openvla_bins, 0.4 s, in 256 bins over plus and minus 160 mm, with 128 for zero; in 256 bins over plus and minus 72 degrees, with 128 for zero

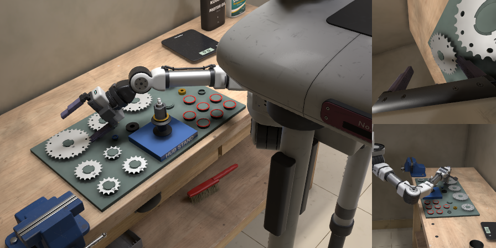R -306 7 1259, -80 59 12, 52 57 64, 110. Base. Camera 840, -6 -79 -62

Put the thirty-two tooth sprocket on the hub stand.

121 130 127 128 128 128 255 128 128 128
